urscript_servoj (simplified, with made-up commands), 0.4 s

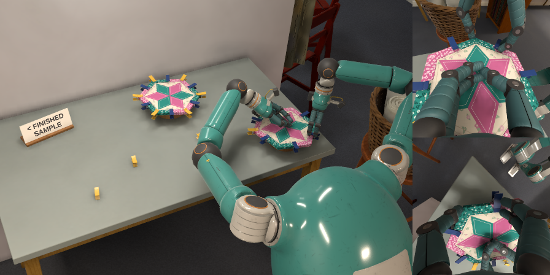R joints 125 87 -83 110 112 -88 -84, 469 -258 880, -8 8 -99, -69 71 12, 67, tips 0 -42 145, 12 42 146, -12 42 146. L joints 107 22 -47 58 114 -80 33, 521 -174 886, -40 -72 -57, -90 42 11, 0, tips 0 7 144, 12 -3 146, -12 -1 143. Torso joints 325. Base. Camera -693 833 2182, 65 -36 -67, -45 -89 5
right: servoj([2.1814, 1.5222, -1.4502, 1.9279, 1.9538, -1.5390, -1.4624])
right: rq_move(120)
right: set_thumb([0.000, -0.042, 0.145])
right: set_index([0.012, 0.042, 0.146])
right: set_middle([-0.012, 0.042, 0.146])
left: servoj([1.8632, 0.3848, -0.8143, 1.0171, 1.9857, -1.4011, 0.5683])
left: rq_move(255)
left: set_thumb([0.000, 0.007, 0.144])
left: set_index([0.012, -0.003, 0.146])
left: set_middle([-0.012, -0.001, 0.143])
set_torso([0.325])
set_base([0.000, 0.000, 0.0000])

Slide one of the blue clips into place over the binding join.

right: servoj([2.1781, 1.5139, -1.4523, 1.9226, 1.9491, -1.5324, -1.4659])
right: rq_move(116)
right: set_thumb([0.000, -0.044, 0.146])
right: set_index([0.012, 0.043, 0.146])
right: set_middle([-0.012, 0.043, 0.146])
left: servoj([1.8503, 0.3791, -0.8264, 1.0091, 1.9754, -1.4060, 0.5603])
left: set_thumb([0.000, 0.005, 0.144])
left: set_middle([-0.012, -0.004, 0.146])
set_base([0.000, 0.000, 0.0001])
